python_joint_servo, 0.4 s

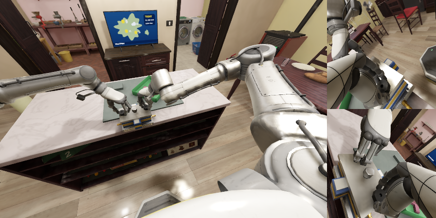R joints 82 58 -91 126 46 -52 69, 593 -75 115, 0 -1 -100, 82 57 0, 26, tips 15 29 134, 26 72 136, 7 71 135, -11 47 60. L joints 84 50 -79 99 123 -59 -57, 594 63 114, 0 -1 -100, 36 93 -1, 28, tips 15 -28 134, 26 -71 136, 7 -73 135, -11 -46 60. Torso joints 722. Base. Head -19 46. Camera 132 -26 562, 66 -22 -72, -32 -95 0
right.servo_j([1.432, 1.016, -1.592, 2.206, 0.805, -0.913, 1.198])
right.gripper.move(0.026)
right.move_thumb(0.015, 0.029, 0.134)
right.move_index(0.026, 0.072, 0.136)
right.move_middle(0.007, 0.071, 0.135)
right.move_ring(-0.011, 0.047, 0.060)
left.servo_j([1.458, 0.874, -1.375, 1.728, 2.150, -1.021, -0.988])
left.gripper.move(0.028)
left.move_thumb(0.015, -0.028, 0.134)
left.move_index(0.026, -0.071, 0.136)
left.move_middle(0.007, -0.073, 0.135)
left.move_ring(-0.011, -0.046, 0.060)
torso.move(0.722)
base.move(0.000, 0.000, 0.000)
head.move(-0.325, 0.798)

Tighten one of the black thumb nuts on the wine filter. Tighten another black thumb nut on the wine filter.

right.servo_j([1.419, 0.871, -1.545, 2.235, 0.753, -1.437, 1.825])
right.gripper.move(0.011)
right.move_thumb(0.015, 0.042, 0.131)
right.move_index(0.025, 0.062, 0.134)
right.move_middle(0.007, 0.063, 0.133)
right.move_ring(-0.011, 0.047, 0.061)
left.servo_j([1.460, 0.680, -1.294, 1.450, 2.232, -1.507, -1.562])
left.gripper.move(0.012)
left.move_thumb(0.015, -0.041, 0.131)
left.move_index(0.025, -0.061, 0.133)
left.move_middle(0.006, -0.066, 0.133)
left.move_ring(-0.011, -0.046, 0.061)
head.move(-0.324, 0.798)
